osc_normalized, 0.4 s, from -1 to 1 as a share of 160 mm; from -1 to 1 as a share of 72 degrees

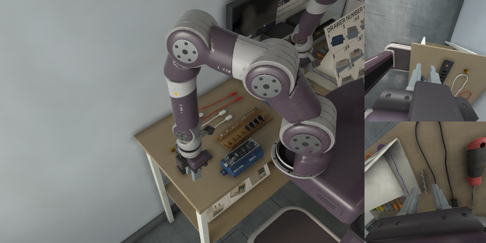R 424 -368 71, -7 -29 -96, 16 94 -29, 38. L 304 344 127, 1 1 -100, 100 -1 1, 22. Base. Camera -156 618 940, 60 -34 -73, -59 -80 -11

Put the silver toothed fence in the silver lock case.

[-0.001, -0.001, -0.017, -0.002, 0.000, -0.001, 0.19, 0.001, 0.182, 0.005, 0.000, 0.000, 0.000, 0.53, 0.000, 0.000, 0.000]
